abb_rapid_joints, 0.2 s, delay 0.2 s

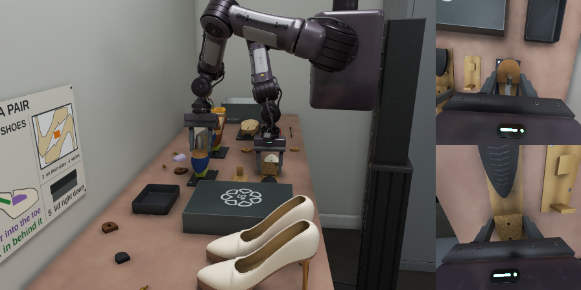R joints 95 10 -129 120 -53 -14 -86, 277 -47 27, 0 0 -100, 99 17 0, 65. L joints 108 1 -130 83 -70 22 86, 493 83 127, -4 27 -96, 98 17 1, 49. Torso joints 766. Base. Camera 31 1198 507, 32 -90 -29, -94 -33 -2
T_ROB_R: MoveAbsJ [94.9,9.6,-129.4,120.3,-53.2,-14.1,-85.5], vmax, fine, tool0;
T_ROB_R: g_MoveTo 64.6;
T_ROB_L: MoveAbsJ [108.2,0.9,-130.1,82.6,-69.6,22.2,86.3], vmax, fine, tool0;
T_ROB_L: g_MoveTo 49.0;
Set_torso [766.3];
Set_base [0.0,0.0,0.0];

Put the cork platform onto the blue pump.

T_ROB_R: MoveAbsJ [94.9,9.6,-129.4,120.4,-53.3,-14.2,-85.4], vmax, fine, tool0;
T_ROB_R: g_MoveTo 48.0;
T_ROB_L: MoveAbsJ [108.6,1.1,-129.8,83.0,-69.9,22.3,86.3], vmax, fine, tool0;
T_ROB_L: g_MoveTo 62.0;
Set_base [0.1,0.0,0.0];
